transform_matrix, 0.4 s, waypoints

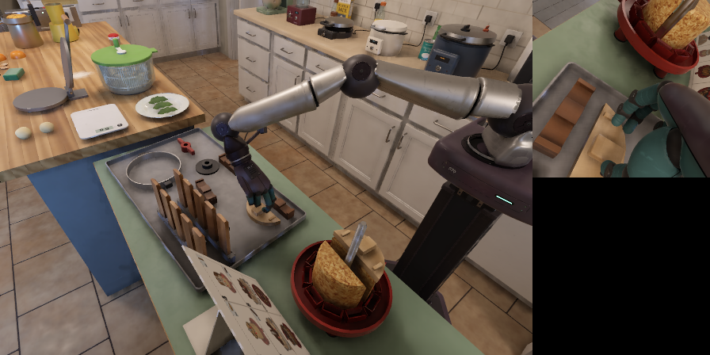R 506 -339 923, -7 -1 -100, -11 99 0, 38, tips 15 20 125, 24 74 125, 6 74 125, -10 40 66, -22 39 60. Base. Camera 852 142 1536, -45 -60 -66, -82 58 4
matrix: -0.992 -0.106 -0.071 0.506 -0.106 0.994 -0.009 -0.339 0.071 -0.001 -0.997 0.923; gripper: 0.038; thumb: 0.015 0.020 0.125; index: 0.024 0.074 0.125; middle: 0.006 0.074 0.125; ring: -0.010 0.040 0.066; little: -0.022 0.039 0.060
base: 0.000 0.000 0.000

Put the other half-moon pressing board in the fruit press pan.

matrix: -0.993 -0.098 -0.065 0.509 -0.097 0.995 -0.013 -0.340 0.066 -0.007 -0.998 0.899; gripper: 0.039; ring: -0.010 0.041 0.066
